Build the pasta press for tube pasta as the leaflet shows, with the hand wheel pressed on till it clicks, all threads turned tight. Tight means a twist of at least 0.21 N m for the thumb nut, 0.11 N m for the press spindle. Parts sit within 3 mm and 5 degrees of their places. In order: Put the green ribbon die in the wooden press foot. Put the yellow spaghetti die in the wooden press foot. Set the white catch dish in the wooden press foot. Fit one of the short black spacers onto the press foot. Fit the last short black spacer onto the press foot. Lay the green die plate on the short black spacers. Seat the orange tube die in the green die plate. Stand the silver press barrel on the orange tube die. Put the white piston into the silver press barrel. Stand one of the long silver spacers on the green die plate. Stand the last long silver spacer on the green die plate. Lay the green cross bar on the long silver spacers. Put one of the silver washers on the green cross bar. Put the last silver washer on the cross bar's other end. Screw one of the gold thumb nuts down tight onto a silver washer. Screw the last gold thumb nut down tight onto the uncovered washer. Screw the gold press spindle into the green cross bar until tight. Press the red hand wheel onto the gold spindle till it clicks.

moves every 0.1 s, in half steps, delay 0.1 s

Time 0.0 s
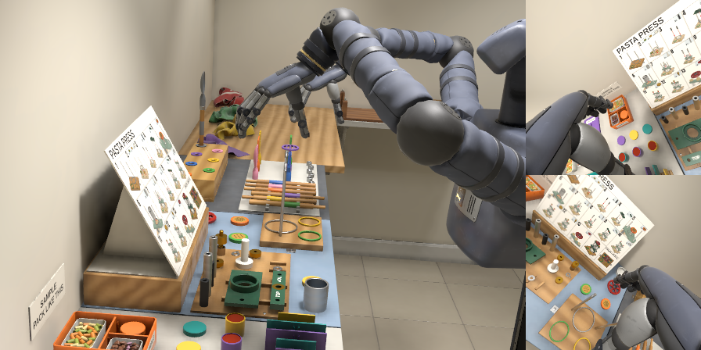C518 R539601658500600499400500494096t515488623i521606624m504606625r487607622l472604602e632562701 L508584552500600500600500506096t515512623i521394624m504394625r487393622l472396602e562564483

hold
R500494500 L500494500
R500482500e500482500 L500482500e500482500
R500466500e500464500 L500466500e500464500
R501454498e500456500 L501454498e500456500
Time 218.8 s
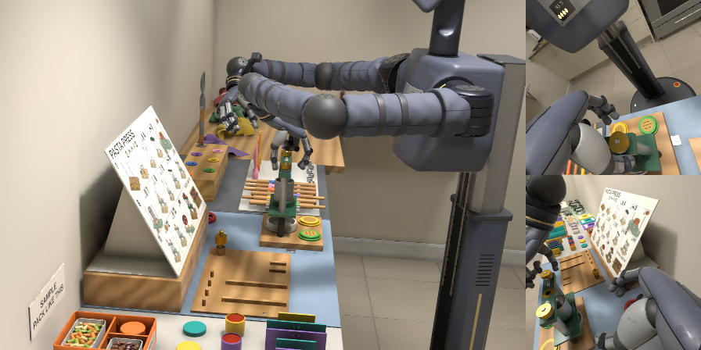C518 R493622710548573452430500429062t514508624i524585625m506585625r490540566l478539560e557597786 L523632658500600500404500473057t519493624i524421625m506421625r490460566l478461559e535584586

Lt498494500
Lt500496500
hold
L507498500
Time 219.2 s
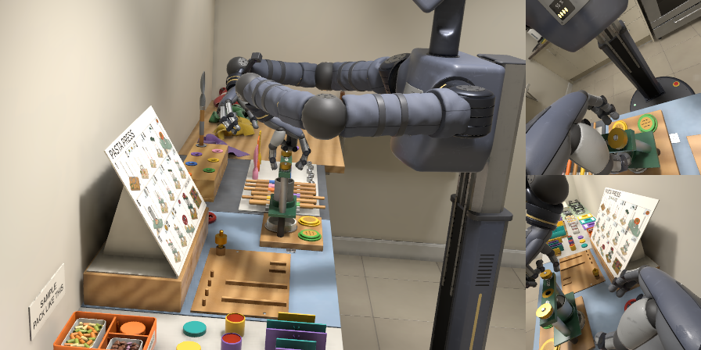C518 R494622710548573452430500429062t514508624i524585625m506585625r490540566l478539560e557597786 L522632657500600500404500473051t515487625i524421625m506421625r490460566l478461559e535584587

L515498504
L516498512
L517500521499498502500
L520500523
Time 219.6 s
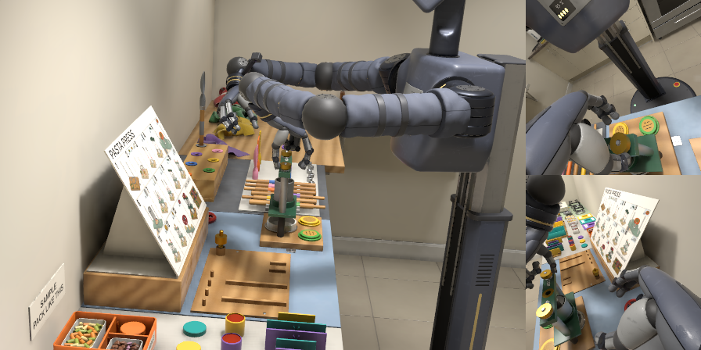C518 R494622710548573452430500429062t514508624i524585625m506585625r490540566l478539560e557597786 L524632658500600500404500472053t516488625i524421625m506421625r490460566l478461559e535584587

L521500519t499494499
L524500511t499490499
L529498502t500487499
L527498491t504485500
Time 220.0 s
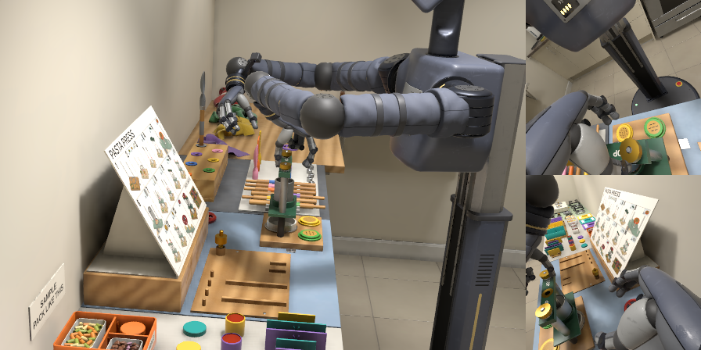C518 R493622710549573452430500429062t514508624i524585625m506585625r490540566l478539560e557597786 L528632662499600500404499472059t511495624i524421625m506421625r490460566l478461559e535584588

L522500481t508486500
L511500476t509490500
L505500471t513494501e507492475
L493502472t511501501
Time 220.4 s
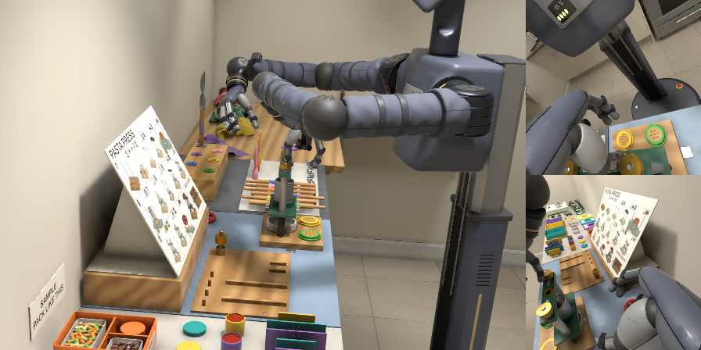C518 R494622710548573452430500429062t514508624i524585625m506585625r490540566l478539560e557597786 L532632661499600500404499473042t509478623i524421625m506421625r490460566l478461559e535585585

L484502478t508506501
L478502486t503509501
L476502495t500511502
L476502505t497511501
